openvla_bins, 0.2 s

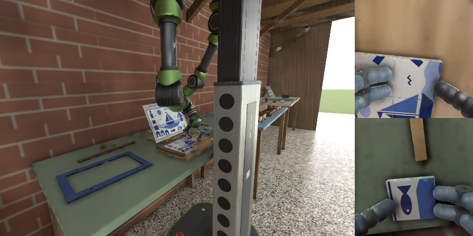R -11 42 1487, 4 98 21, -70 17 -69, 42, tips 0 -29 129, 12 30 131, -12 30 131. L 103 132 978, 3 98 21, 75 11 -65, 48, tips 0 32 129, 12 -34 132, -12 -34 132. Base. Camera 358, -3 -98 -21

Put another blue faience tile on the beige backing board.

128 108 124 128 128 128 55 128 129 128 128 128 128 128 128 128 127 113 126 128 128 128 100 128 128 128 128 128 128 128 128 127 128 128 128
